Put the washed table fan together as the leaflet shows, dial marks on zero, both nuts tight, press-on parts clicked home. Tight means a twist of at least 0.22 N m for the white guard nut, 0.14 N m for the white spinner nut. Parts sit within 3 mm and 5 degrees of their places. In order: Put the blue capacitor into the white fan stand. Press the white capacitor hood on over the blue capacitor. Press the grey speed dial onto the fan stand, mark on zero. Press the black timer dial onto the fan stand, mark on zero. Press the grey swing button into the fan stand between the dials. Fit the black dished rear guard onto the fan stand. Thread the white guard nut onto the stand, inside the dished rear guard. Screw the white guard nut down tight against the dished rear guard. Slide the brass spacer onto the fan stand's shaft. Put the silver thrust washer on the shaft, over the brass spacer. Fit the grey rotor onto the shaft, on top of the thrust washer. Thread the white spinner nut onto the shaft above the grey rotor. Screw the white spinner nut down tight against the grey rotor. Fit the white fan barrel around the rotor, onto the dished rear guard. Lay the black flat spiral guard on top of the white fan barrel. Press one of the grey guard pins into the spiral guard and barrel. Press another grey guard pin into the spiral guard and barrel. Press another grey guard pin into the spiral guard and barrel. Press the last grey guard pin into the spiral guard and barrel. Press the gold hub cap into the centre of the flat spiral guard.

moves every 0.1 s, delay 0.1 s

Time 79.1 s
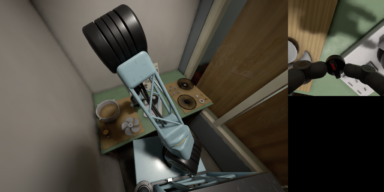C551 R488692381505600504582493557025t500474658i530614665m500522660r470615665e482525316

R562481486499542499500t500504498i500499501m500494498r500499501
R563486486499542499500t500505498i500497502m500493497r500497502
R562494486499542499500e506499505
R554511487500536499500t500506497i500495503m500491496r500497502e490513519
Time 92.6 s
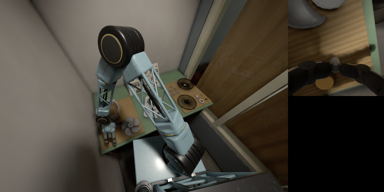C551 R434710324500600493503493400011t500481658i530597675m500515661r470597675e482535334

R557491532501520499500
R557491532500520499500
R557491531500519499500
R557491531501519499500
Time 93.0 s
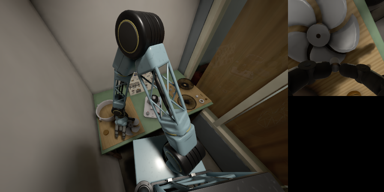C551 R458706337498600494475494403011t500481658i530595676m500515661r470595676e498528336

R557491530501519499500
R556491530501519499500
R555491530500519499500
R554491530500519499500e539491500
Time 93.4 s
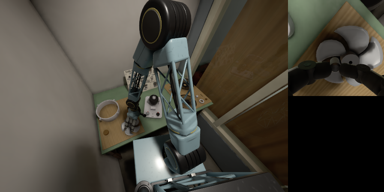C551 R481702349497600496450495414011t500481658i530595676m500515661r470595676e515523338

R554491530500518499500e533492496
R554491530501518499500e532492495
R554492529501518499500e534494497
R549500526501517499500e527500504
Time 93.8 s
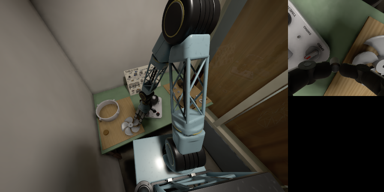C551 R504698362497600496429495430011t500481658i530595676m500515661r470595676e531519338

R540511522501514499500e517508514
R525520514500508499500e504514521
R511523507500503499500
R502517501
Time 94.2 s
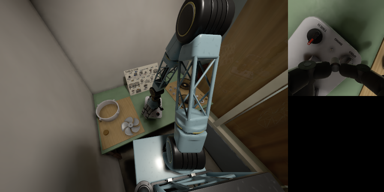C551 R520702370496600497416496445011t500481658i530595676m500515661r470595676e541522343

hold
hold
hold
hold
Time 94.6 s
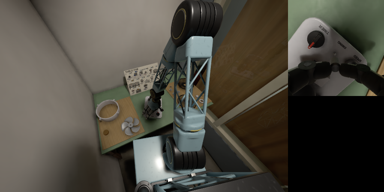C551 R521706371497600498416496446011t500481658i530595676m500515661r470595676e538525347

R499508500501501500500
R499516499
R499517499
R500512500
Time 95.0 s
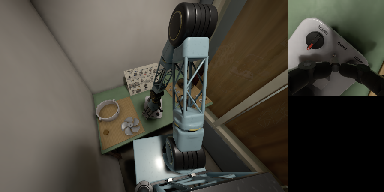C551 R520709371497600498416497446011t500481658i530595676m500515661r470595676e535527350

R501509500
R500509500
R500506500
hold
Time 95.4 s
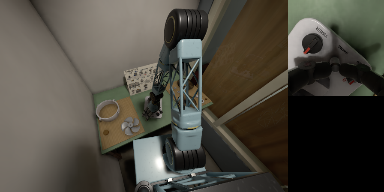C551 R521714371497600498416497446011t500481658i530595676m500515661r470595676e533531354

hold
Ri500500501m500487493r500499500
R500501500
R500504500
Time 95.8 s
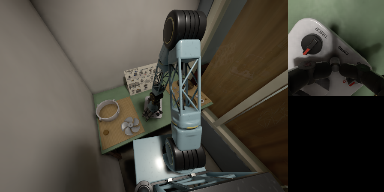C551 R521714371497600499416497446011t500481658i530595676m500515661r470595676e533531354

R500507500
R500509500
R500510500
hold
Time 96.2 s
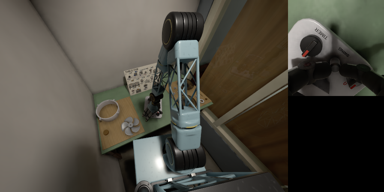C551 R521716371497600499416497446011t500481658i530595677m500515660r470594676e532532356

R499507500
R499501500
R499495500
R499494500
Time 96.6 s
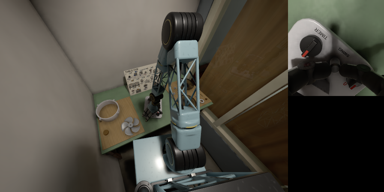C551 R521716371497600499416497446011t500480658i530595677m500515660r470594676e532532356

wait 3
R500499501t500505497m500494496
R500501501t500500499m500500499
Rt500499500m500501500
R500500500
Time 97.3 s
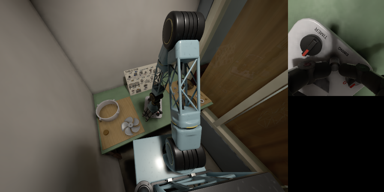C551 R521715371497600498416497446011t500480659i530595677m500514661r470594676e532532355

R500495500t500498500m500501500
R500488500t500503499i500530480m500497499r500531481
R501476500t500507499m500494499
R504466502t500506499
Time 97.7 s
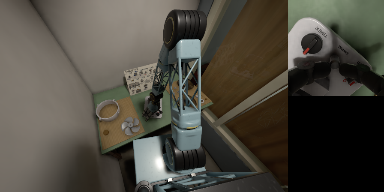C551 R520713371497600499416497446012t500479659i530599674m500515661r470599674e533530353

R512457511t500505500m500495500e526471462
R522454521t500504500m500496500e529472460
R533463533t500504500e533484474
R542478542t500504500
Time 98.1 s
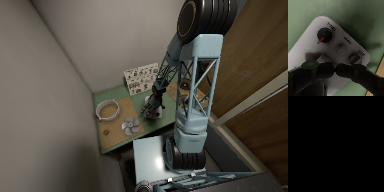C551 R525697375497600499416497446000t500486658i530624657m500508660r470624657e543519339

R548492548t500500499
R550498549t500501499i500497503m500496498r500497503
R549500548i500495505r500494505
R549500548t500502499i500493506r500493506
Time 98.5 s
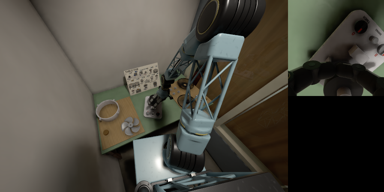C551 R543691393497600498416496446000t500487658i530624657m500508660r470624657e557520339

R549500549i500492506r500492506
R550500549i500496503r500492506
R549500548501502500500i500495504
R549501548501505499500i500495503r500496503
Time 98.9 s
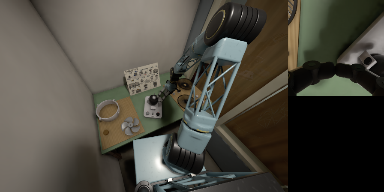C551 R564691413497600498416496446000t500487658i530616664m500507660r470615664e570528347

R549500548501509499500i500495503r500497502e517522520
R548500548501512499500
R548500548501516499500i500499501
R549500548501519499500
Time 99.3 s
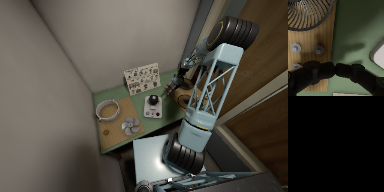C551 R584691433496600498410496456000t500487658i530611667m500507660r470611667e579538354

R549500548501521499500t500501499
R549500548501521499500
R548500548501521499500
R548500548501521499500
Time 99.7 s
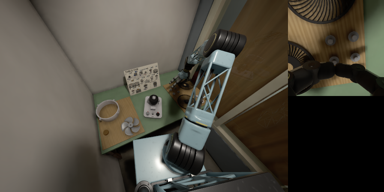C551 R604691452497600499402497483000t500487658i530610668m500507660r470611668e585551364

R546501545501520499500
R543501542501518499500
R538505539501516499500
R535512535501515499500m500498499
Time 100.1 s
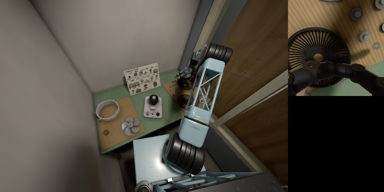C551 R623691471497600500401497511000t500487658i530610668m500507660r470611668e590569374

R527520527500512499500
R515524515500507499500
R504522506
R500512501
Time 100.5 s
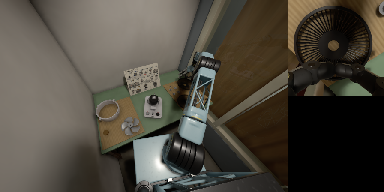C551 R634698482497600499404498528000t500487658i530610668m500507660r470611668e594590381

R499504500
Rt500501499
hold
hold
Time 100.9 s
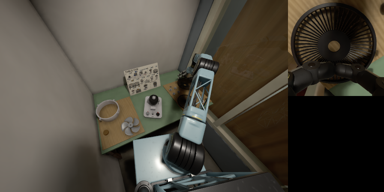C551 R634701482498600500404498528000t500487658i530610668m500507660r470611668e594591382

hold
Rt500492506i500501499m500508505r500501499
Rt500464517i500503497m500540518r500503497
Rt500424514i500506494m500577516r500506495
Rt500409498i500507493m500591501r500507493
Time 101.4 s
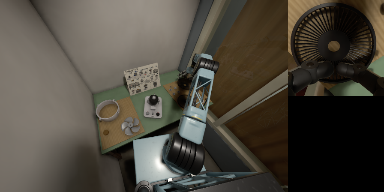C551 R634701482498600500404498528014t500479664i530611667m500516667r470611667e594591382

Rt500426487i500506494m500570488
Rt500453480m500536486
Rt500477486m500521488r500502498
Rm500512492
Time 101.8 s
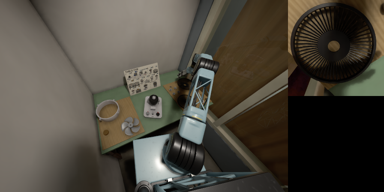C551 R634701482498600500404498528152t500392664i530618661m500606668r470617661e594591382

hold
hold
Rt500499499
hold
hold
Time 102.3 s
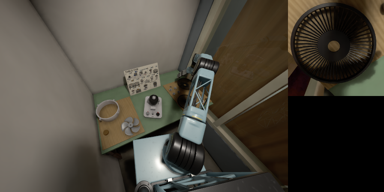C551 R634701482498600500404498528152t500381656i530618660m500618660r470618660e594591382

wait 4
R500501500
R501510499
R502522498
R502535498
R502542500
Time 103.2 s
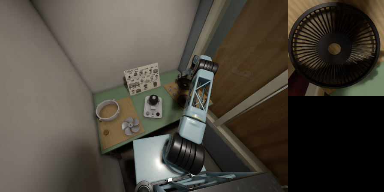C551 R635707482498600500404498528152t500381656i530618660m500618660r470618660e595594382

R500539500
R500529500501500499500
R500519500
R500515499
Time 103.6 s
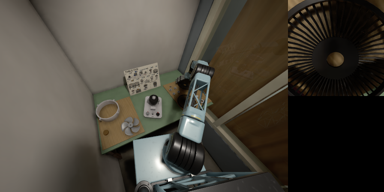C551 R635721482498600500404498528152t500381656i530618660m500618660r470618660e595603384

R500510500
hold
hold
R500501500i500499501r500499501
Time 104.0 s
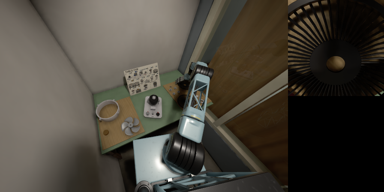C551 R635724482499600501404498528152t500380655i530618660m500620659r470618660e596605385

Ri500495503r500495503
Ri500491506r500491506
Ri500488508r500488508
Rt500505504i500501500m500497502r500501500
Rt500512509i500500499m500494504r500499500
Rt500519513i500497501m500491506r500497501
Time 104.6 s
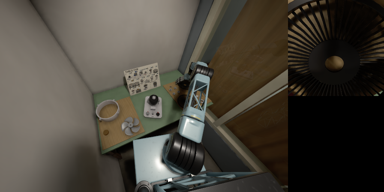C551 R635724482498600501404498528152t500379655i530614663m500618660r470614663e596605385

Ri500494504r500494504
Ri500493505m500490507r500493505
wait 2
R499498500m500489507r500493504
R499492500
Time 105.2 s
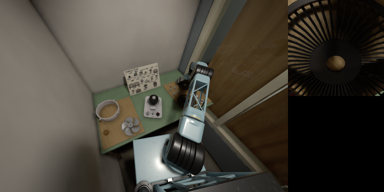C551 R635724482499600501404499528152t500382657i530614663m500618660r470614663e596605385

R498479499
R495466496
R485462490
R475464483
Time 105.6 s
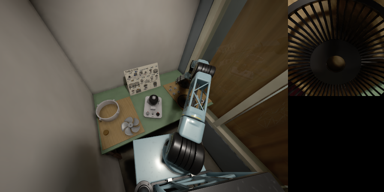C551 R634717481499600501404499528152t500382657i530614663m500618661r470614663e595598383

R466468477
R459473472e477443486
R453478467e474445484
R449480465499499500500e473448482
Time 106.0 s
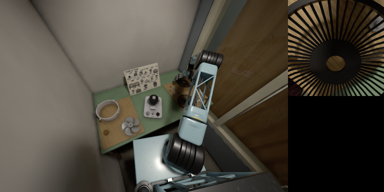C551 R621704472499600501404499528152t500382657i530614663m500617661r470614663e588575378

R447479463e472450480
R446478462t500514509m500488507e471453479
R446478462e471457477
R447479463e471461476
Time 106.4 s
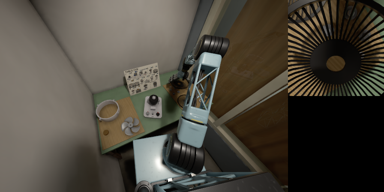C551 R600696457500600502404499527152t500382657i530614663m500617661r470614663e576554370

R447479463e471463476
R446479463
R446479463i500495503
R447479463
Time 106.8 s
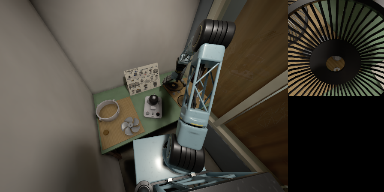C551 R578687442500600502404499527152t500382657i530613663m500616661r470613663e564537359

R447479463
R446479463
R446479463
R446479463499499500500
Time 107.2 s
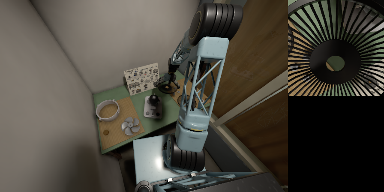C551 R556679427500600502404499527152t500382657i530613663m500616661r470613663e553525347

R446479463
R446481463
R451490467
R466513477
